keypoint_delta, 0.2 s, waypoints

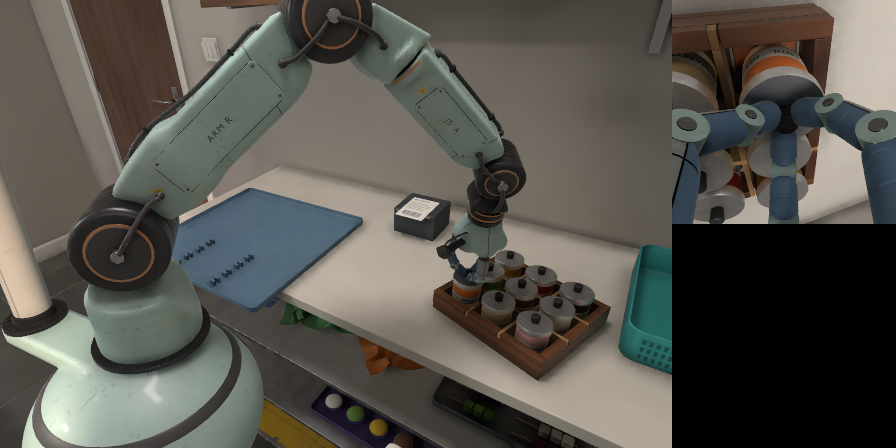R 237 506 672, -1 97 24, -4 -24 97, 9, tips 0 -11 143, 12 7 145, -12 6 145. Base. Camera 605, -3 49 87, 100 6 0

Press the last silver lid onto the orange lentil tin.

R498506501502498503503504485t500506497i490494495m510495495
